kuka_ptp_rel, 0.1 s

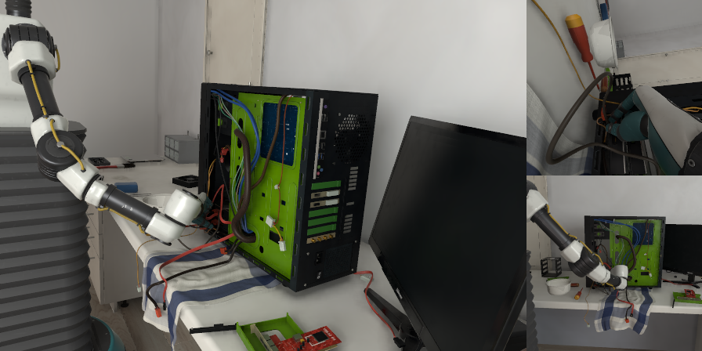R joints 4 40 49 -58 72 20, 440 -396 791, 72 20 -67, 2 95 30, 0, tips 14 39 126, 16 53 126, 6 45 62, -11 43 56, -22 42 51. Torso joints 368. Camera -17 -1414 1188, 52 83 -21, 85 -52 6

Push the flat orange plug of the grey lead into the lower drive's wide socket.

PTP_REL {A1 -0.92, A2 -0.03, A3 1.12, A4 0.89, A5 -1.06, A6 -1.23}
